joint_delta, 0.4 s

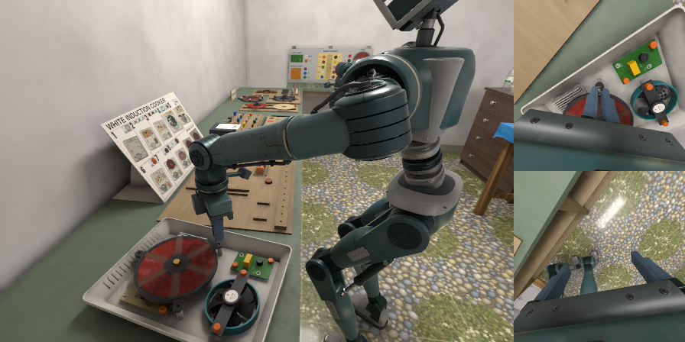R joints 113 66 -119 122 -86 79 -127, 378 -282 922, 0 0 -100, 0 -100 0, 110. L joints 74 115 -94 106 -88 70 59, 218 581 860, 0 -1 -100, -93 37 0, 8. Torso joints 365. Base. Camera -173 859 1275, 61 -64 -47, -73 -68 -1

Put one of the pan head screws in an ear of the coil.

R500498500500500500501500 L492489475491495468506492
